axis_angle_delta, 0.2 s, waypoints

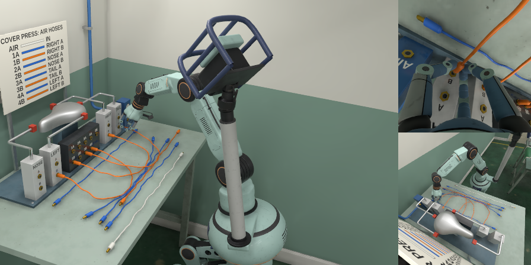R 592 -251 59, 42 0 -91, -1 100 0, 7, tips 0 -24 146, 3 1 145, -7 1 147. Base. Camera -205 1296 919, 23 -87 -44, -95 -30 10

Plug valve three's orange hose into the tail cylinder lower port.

position: 1.0 0.0 0.0; rotation: -0.29 0.04 -0.96 1.1; gripper: 1.9; thumb: 0.0 1.7 -0.8; index: -2.2 -1.2 -1.8; middle: 2.7 -1.3 -2.1
base: 0.0 0.0 0.0
